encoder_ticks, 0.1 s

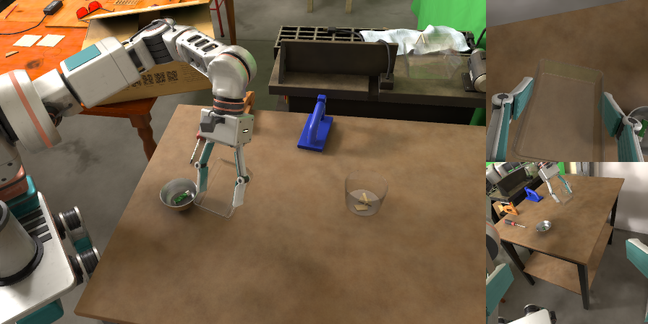R joints 105 39 -22 125 -99 101 -11, 388 -96 1274, 23 86 -46, 97 -23 5, 144. L joints 3 100 23 89 -86 99 -95, 551 551 1009, 30 -41 -86, -91 -39 -13, 89. Torso joints 178. Camera 1114 321 1712, -62 33 -71, 54 84 -8
3237,2495,1801,3466,920,3198,1926,144,2080,3191,2312,3057,1064,3171,964,89,178

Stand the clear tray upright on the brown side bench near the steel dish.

3237,2495,1801,3466,920,3198,1926,144,2112,3052,2315,3142,1087,3189,989,85,178
